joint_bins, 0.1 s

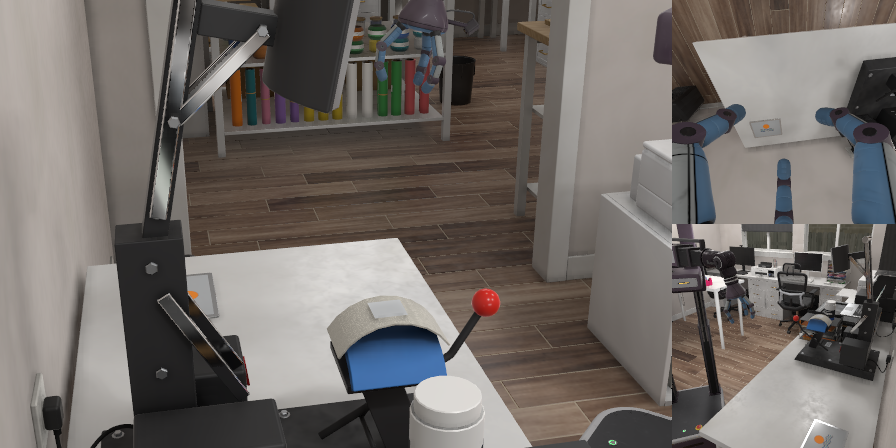R joints -37 62 60 7 -76 -64, 530 395 452, 13 23 -96, -19 96 21, 86, tips 0 -56 147, 42 24 147, -42 24 147. Torso joints 949. Camera -298 1859 872, 52 -76 -39, -83 -56 -1

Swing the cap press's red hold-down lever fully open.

121 124 124 131 136 128 122 128 130 128 126 127 128 130 127 128 128
